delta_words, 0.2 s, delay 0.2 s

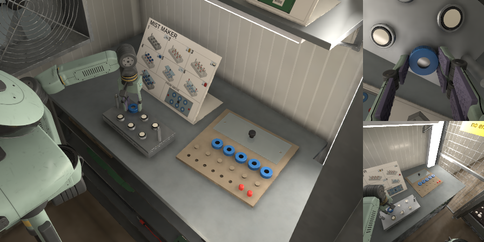R -200 1007 1083, 0 100 0, -97 0 25, 42. Camera 1074, 0 71 70, 100 0 0

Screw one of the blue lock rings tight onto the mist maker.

R near 1 cw 26 open 15
